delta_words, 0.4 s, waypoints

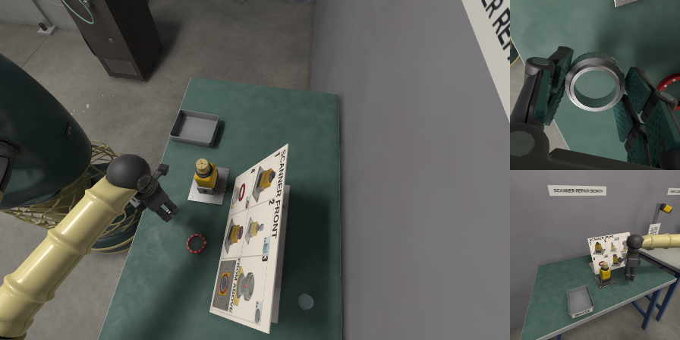R -265 730 239, 1 100 0, 76 -1 -65, 53. Camera 813, 1 89 45, 100 -2 0

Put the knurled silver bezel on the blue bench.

R left 4 down 59 near 3 cw 9 close 10
